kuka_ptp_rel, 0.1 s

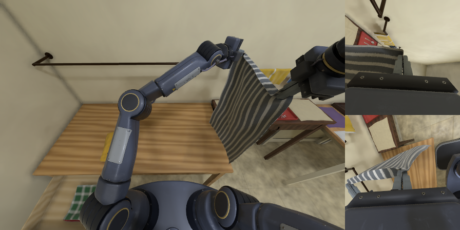R joints 15 -17 15 81 -16 92 93, 333 -341 1373, 39 -4 -92, -90 18 -39, 2. L joints -25 65 66 42 102 -33 -78, 604 -308 1390, 57 -80 -19, 11 -15 98, 2. Torso joints 586. Base. Head 0 49. Camera 51 -2 1598, 66 0 -75, 0 -100 0

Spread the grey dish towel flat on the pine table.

R: PTP_REL {A1 0.10, A2 0.15, A3 0.20, A4 -0.03, A5 -0.19, A6 0.12, A7 0.47}
R: GRIP(0.0)
L: PTP_REL {A1 -0.75, A2 0.59, A3 -0.10, A4 -1.03, A5 -0.12, A6 0.23, A7 -0.26}
L: GRIP(0.2)
